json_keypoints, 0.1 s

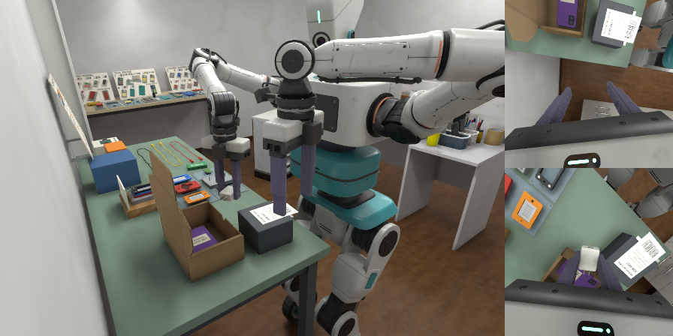R 402 -53 110, 1 2 -100, -51 86 1, 39. L 407 235 226, 0 0 -100, -96 -28 -1, 84. Base. Camera 740 620 519, -48 -78 -41, -84 54 -4
{"right": {"points": [401.1, -55.6, 229.8, 417.6, -78.4, 109.5, 387.2, -27.7, 110.3]}, "left": {"points": [406.1, 234.5, 346.2, 357.1, 220.2, 225.9, 456.3, 249.6, 226.5]}, "base": [0.0, 0.0, 0.000]}

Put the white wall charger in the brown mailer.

{"right": {"points": [435.9, -24.0, 241.1, 446.4, -43.9, 120.7, 429.7, 2.3, 121.6]}, "left": {"points": [406.2, 235.0, 346.0, 357.1, 220.6, 225.8, 456.3, 249.9, 226.2]}, "base": [0.0, -0.1, 0.000]}
